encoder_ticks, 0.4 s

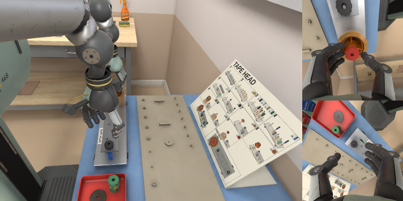R joints 136 39 -117 128 -71 29 41, 416 -173 190, 1 0 -100, -70 71 0, 61, tips 0 -40 145, 23 39 146, 0 39 147, -23 39 146. L joints 120 36 -114 128 -71 16 166, 418 150 111, 0 -1 -100, -97 23 0, 42, tips 0 31 145, 23 -29 147, 0 -29 147, -23 -29 147. Torso joints 712. Base. Camera 476 -539 583, 14 77 -63, 99 -12 7
3593,2486,717,3506,1240,2377,2519,61,0,-40,145,23,39,146,0,39,147,-23,39,146,3417,2458,753,3500,1244,2228,3936,42,0,31,145,23,-29,147,0,-29,147,-23,-29,147,712,0,0,2048

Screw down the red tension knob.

3593,2486,717,3506,1241,2377,2519,61,0,-40,145,23,39,146,0,40,147,-23,39,147,3418,2457,753,3500,1244,2230,3915,31,0,26,145,23,-23,147,0,-23,147,-23,-23,147,712,0,0,2048
